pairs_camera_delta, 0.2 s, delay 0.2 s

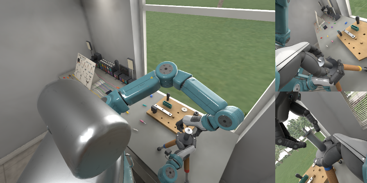R 247 229 680, 9 -58 81, 100 3 -9, 34, tips 15 21 123, 23 74 124, 6 68 124. L 242 192 611, 7 76 65, 82 33 -47, 46, tips 15 -16 124, 24 -77 125, 6 -77 125. Base. Camera 863, -6 -76 -65

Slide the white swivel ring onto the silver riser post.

R: position x=+0 y=+1 z=+0 rotation rx=-0.1 ry=+0.2 rz=-0.4 grip=-15 thumb thumb_x=-2 thumb_y=+17 thumb_z=-3 index index_x=-1 index_y=-11 index_z=-2 middle middle_x=+0 middle_y=-8 middle_z=-3 | L: position x=-18 y=-35 z=-37 rotation rx=-6.3 ry=-9.0 rz=-7.7 grip=+13 thumb thumb_x=+0 thumb_y=+7 thumb_z=+0 index index_x=+0 index_y=-7 index_z=+0 middle middle_x=+0 middle_y=-7 middle_z=+0 | base forward=+0 left=+0 turn_left=+0.0
